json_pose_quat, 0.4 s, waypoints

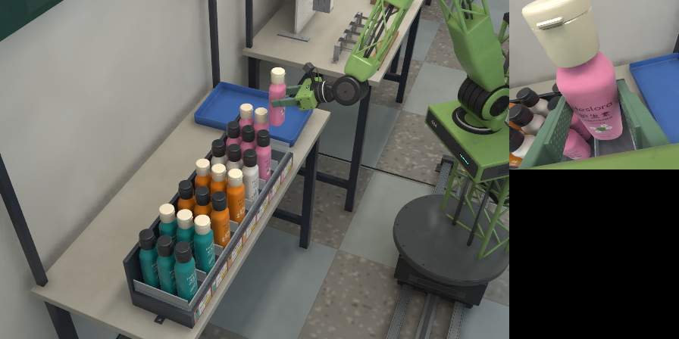R 799 -40 317, 74 -57 -37, -61 -79 0, 55. Base. Camera 1291 1387 1374, -21 -71 -67, -96 28 0
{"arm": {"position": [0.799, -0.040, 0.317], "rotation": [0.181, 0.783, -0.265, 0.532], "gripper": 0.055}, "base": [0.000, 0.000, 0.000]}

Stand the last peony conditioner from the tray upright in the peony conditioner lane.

{"arm": {"position": [0.799, -0.040, 0.207], "rotation": [0.178, 0.785, -0.262, 0.533], "gripper": 0.030}}
